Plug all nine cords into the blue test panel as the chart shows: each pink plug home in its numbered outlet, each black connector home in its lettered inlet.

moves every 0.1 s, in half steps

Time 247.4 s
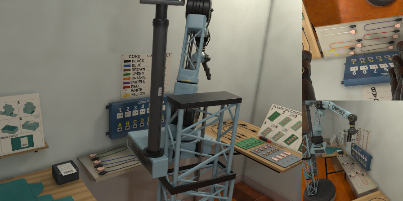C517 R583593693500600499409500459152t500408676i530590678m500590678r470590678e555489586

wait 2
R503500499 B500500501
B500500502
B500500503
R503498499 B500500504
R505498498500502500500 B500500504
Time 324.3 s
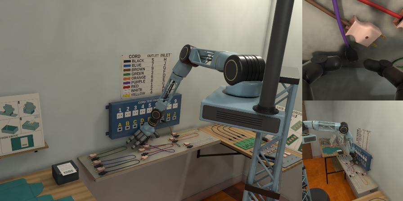C517 R492721698460591515439486422037t500469658i530625657m500529660r470619662e564554662

R500514500
Rt500499501
hold
Rt500500501m500498500
Rt500503501m500495500
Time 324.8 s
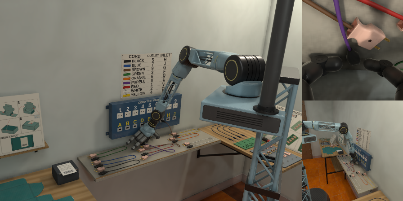C517 R492722698460590516439487422036t500470657i530625657m500529660r470619662e563555661

R499504497
Rt500503501m500495500
Rt500503501m500495500
Rm500495500
Rt500502501m500495500
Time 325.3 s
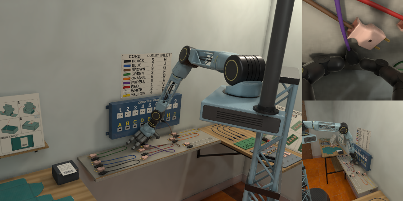C517 R492722698460590516439487422025t500474657i530625657m500522660r470619662e563554661

Rt500503501m500495500
Rt500503501m500495500
Rt500504501m500499500
Rt500503498i500498501m500493496r500504497
Rt500508496i500495504m500484491r500501500
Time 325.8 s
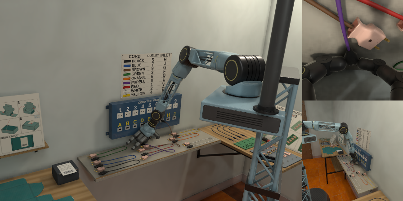C517 R492722698460590516439486422018t500477657i530623658m500518660r470621661e563555661

Rt500511493i500492506m500478486r500496503
Ri500492506m500479488r500491507
Rt500513493i500492506m500478488r500491507
Rt500513494i500492506r500495504
Ri500492505
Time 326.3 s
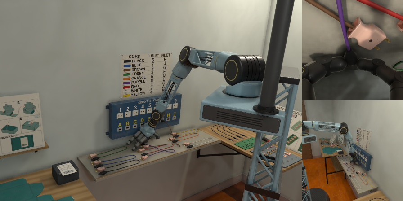C517 R492722698460590516439486422016t500477657i530612667m500517659r470610669e563555661

Ri500492505r500498501
R499502497i500492505
R501492498i500492505r500498501
R502482496t500514493i500492505r500496502
R503476495i500492505r500495503
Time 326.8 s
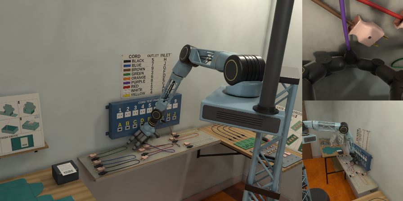C517 R492720698460590515439486422016t500477657i530603672m500516659r470607671e564553662

R504480493t500511495i500492504m500483491r500495503
R503488495t500507497i500493503m500489495r500494503
R501496498t500506497i500496502m500490495r500496502
Ri500497501
Rm500490495r500498501
R503498499t500505498i500499500m500491496
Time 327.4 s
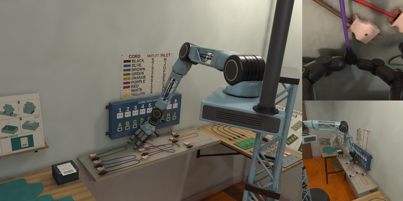C517 R493718697460590515439486422017t500477657i530594677m500517660r470599675e563549661

R520486502497500501500m500493497
R539474508496500503500t500504498
R560476520496500503500r500499500
R568490526496500503500t500503498m500495497
R569506532t500504498m500494497r500499500
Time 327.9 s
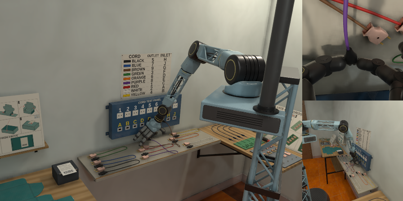C517 R504713700459590513439484423017t500477657i530594677m500517660r470597676e580548666

R564516533499502502500m500493496r500498501
R546524525t500505498i500501500m500491496
R526532515m500492496r500498501
R511534506t500503499m500495498
R507534499
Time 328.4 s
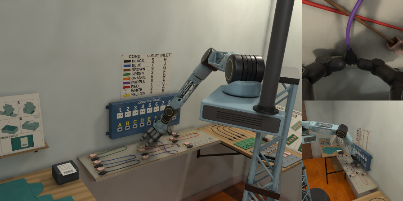C517 R514719706458590512438481423017t500476657i530602673m500517660r470595676e600559668

R502530496t500501499i500495503m500498499
Rt500499500i500494503m500500499r500501500
Ri500494503m500501500
Rt500499500
Rt500498500i500494503m500502500
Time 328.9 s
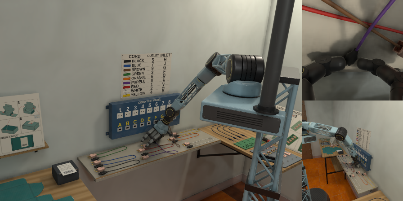C517 R515721706456589510439479424019t500476657i530609668m500518660r470596676e606564668

Rt500496500i500491505m500504500
Rt500493500i500496503m500509500r500509495
Ri500499501r500518489
Rt500497501i500508495r500520487
Ri500509494r500519487
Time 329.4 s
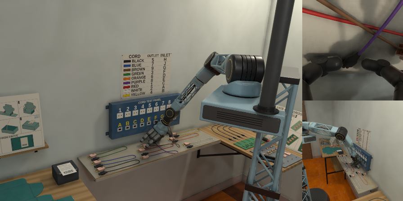C517 R515721706457590511439480423032t500470657i530613666m500526660r470607670e603563668

Rt500500501i500510492r500513490
Ri500508494r500508493
Rt500500502r500503497
Ri500504496r500505496
Ri500502498r500505496
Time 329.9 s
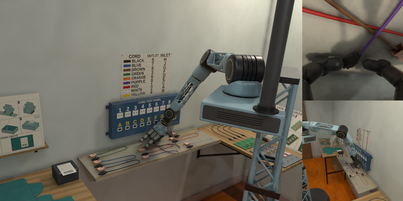C517 R515722706458590513438483423032t500471657i530624658m500527661r470621661e596560668

Rt500499502r500505496
Rr500501499
Rt500498502
Rt500498503
hold
R496504495499502502500t500500502m500498500
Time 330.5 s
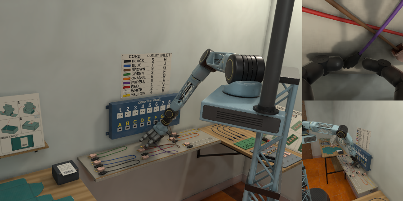C517 R515722706459590514438483423032t500472658i530625657m500527661r470625657e595559668

R495504493500510500500t500501500i500499501m500497499r500499500
R494500490502518501500t500503499i500495505m500493497r500497503e397454489
R492496486503524499500t500506497i500493506m500489495r500493506
R496492491505528498500t500500501i500501499m500501500r500501499e377456475
R496496498505522498500t500499501i500502498m500504502r500502498e411476476
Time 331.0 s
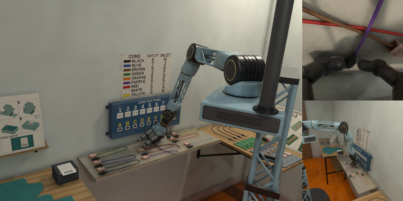C517 R514721704461590522426484434020t500475656i530620661m500519657r470619662e572549664

R500508500505514498500i500505496r500505496
R498510499503506499500r500503497
R498506499r500504496
hold
Rt500501501m500499500
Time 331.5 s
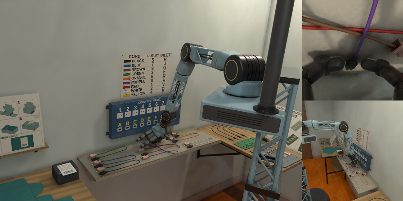C517 R514722704463589526422486439027t500474657i530625657m500524660r470624658e564549662

Rt500504501m500496500
Rm500495500
Rt500504501m500495500
Rm500495500
Rt500502501m500495500
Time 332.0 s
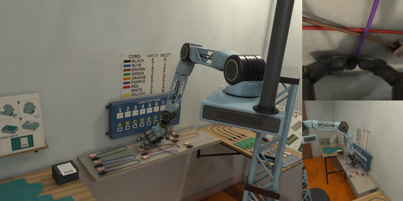C517 R514722704464589526422486439018t500478657i530625657m500519660r470625657e564549662

Rt500498500m500499499
Rt500504498i500497503m500491495r500495504
Rt500509495i500493506m500483490r500493506
Rt500512494i500492507m500480488r500493506
Ri500492506r500492506
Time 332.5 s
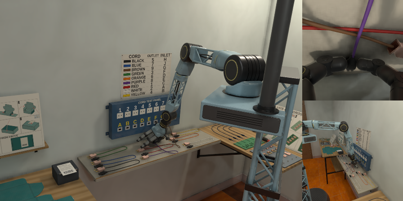C517 R514722704464589526422486439015t500478657i530621661m500517659r470619661e564549662

Rt500514493i500492506m500480489r500492506
Ri500492506r500492506
Ri500492506r500492505
Rm500479488r500492505
Rt500514492i500492506r500492505
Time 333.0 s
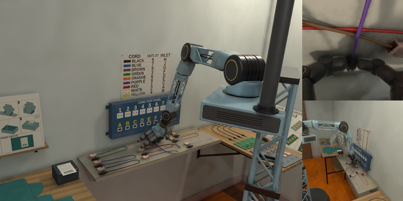C517 R514722704463589526422485439015t500479658i530617664m500517659r470607670e565549662

Rm500479488r500492505
R502492501r500492504
R502474501
R499460502i500492505r500495502
R498456499t500512493i500494504m500482490r500496502
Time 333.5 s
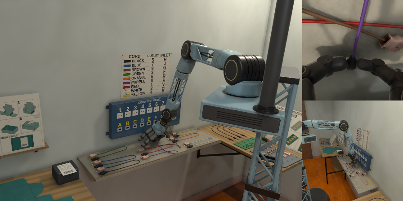C517 R514717704463589526422486439014t500479658i530609669m500517660r470597675e565544662

R501460498t500509495i500493504m500488494r500495502
R502466496t500507496i500493504m500491496
R502478496i500496502r500498501
R499490497i500497501
Ri500498501r500501500
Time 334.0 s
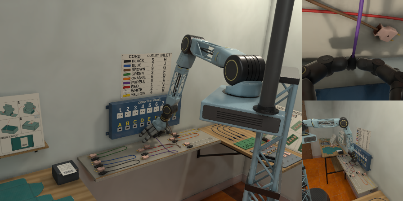C517 R514710704463589526422486439014t500479658i530601674m500517660r470593677e564537661

Ri500497501
Ri500496502
R504488489503500499500
R510470474507498499500
R514452458509496500500i500498501r500501499
